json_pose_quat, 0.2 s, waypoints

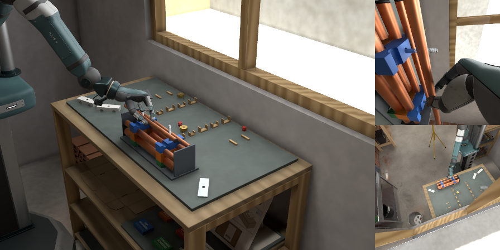R 509 442 154, 71 7 -70, 8 98 18, 3, tips 15 34 124, 16 59 125, 7 45 62. Base. Camera 1658 -254 853, -71 53 -47, 60 80 -1
{"arm": {"position": [0.509, 0.442, 0.154], "rotation": [0.384, 0.074, 0.918, 0.069], "gripper": 0.003, "thumb": [0.015, 0.034, 0.124], "index": [0.016, 0.059, 0.125], "middle": [0.007, 0.045, 0.062]}, "base": [0.000, 0.000, 0.000]}

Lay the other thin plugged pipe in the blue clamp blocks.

{"arm": {"position": [0.509, 0.442, 0.129], "rotation": [0.387, 0.086, 0.914, 0.088], "gripper": 0.000, "thumb": [0.016, 0.043, 0.122], "index": [0.016, 0.051, 0.123]}}
